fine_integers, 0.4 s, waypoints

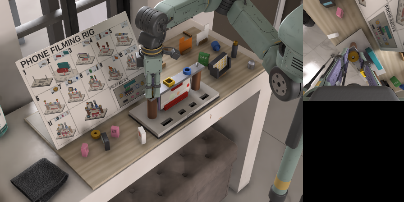R 538 286 154, 0 0 -100, 84 -54 0, 28. Base. Camera -236 953 1039, 56 -48 -68, -65 -76 0
53766,28605,15359,-27549,-15078,8,2761,0,0,0

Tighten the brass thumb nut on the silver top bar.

53733,28600,15348,-31383,-1048,15,1916,-13,5,2
